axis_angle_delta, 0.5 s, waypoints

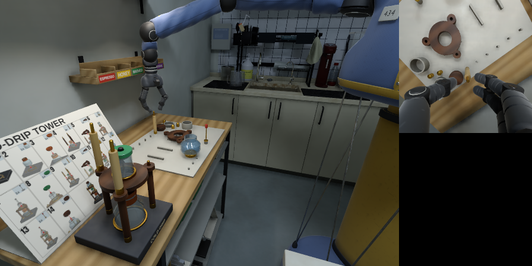R 855 -591 158, -1 0 -100, 96 27 -1, 36, tips 0 -30 177, 15 28 178, -15 28 178. Base. Camera 873 517 492, -21 -89 -40, -97 23 1

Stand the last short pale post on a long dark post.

position: 0.0 0.1 -0.5; rotation: -0.43 -0.90 -0.09 0.3; gripper: 3.6; thumb: 0.0 0.0 0.0; index: 0.0 0.0 0.0; middle: 0.0 0.0 0.0
base: 0.0 0.0 0.0
